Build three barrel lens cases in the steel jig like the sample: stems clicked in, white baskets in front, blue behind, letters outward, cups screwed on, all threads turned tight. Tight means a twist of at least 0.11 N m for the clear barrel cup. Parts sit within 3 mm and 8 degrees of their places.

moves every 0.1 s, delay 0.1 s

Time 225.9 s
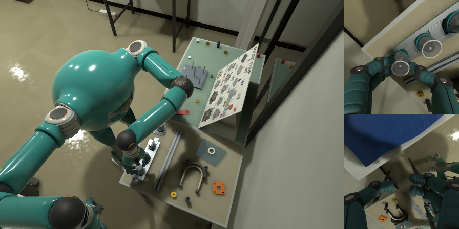C560 R445689257500600500438500578024t500479630i512520631m488520631e376659268 L467726312504600492586500550023t500520645i512480646m488480646e511669375

L502502496506500504500
L501503497504500502500
hold
L501501500
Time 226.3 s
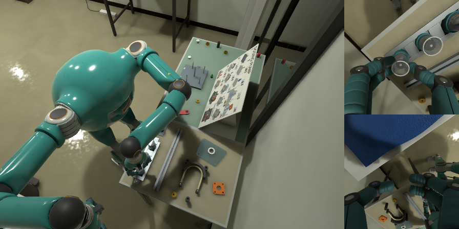C560 R445689257500600500438500578024t500479630i512520631m488520631e376659268 L467727311500600500586500550023t500520645i512480646m488480646e509671373

Lt500488496i500508498m500511497
Lt500489496i500507498m500510497
L500501500500502500500t500488496i500508498m500511497
L500501500500510500500t500486495i500510497m500512496
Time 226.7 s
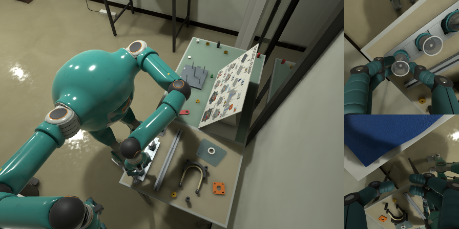C560 R445689257500600500438500578024t500479630i512520631m488520631e376659268 L467727311500600500587500550023t500520645i512480646m488480646e509671374

L501501500500522500500t500485494i500511496m500513495
L501501499500536500500
L500501499500547500500m500513496
L500501499500553500500
